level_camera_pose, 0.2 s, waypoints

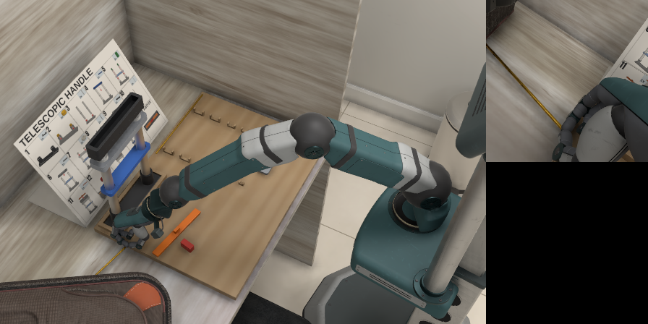R -280 1429 845, -9 96 -27, -95 0 31, 0, tips 17 39 106, 19 52 108, 7 43 72. Base. Camera 1456, 0 79 62, 100 -1 0
R430857461491596473405500531000t500500500i500500500m500500500 B500500500

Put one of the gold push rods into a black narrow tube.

R430857461490596473405500532000t500495502i499506501m500500502 B499500500
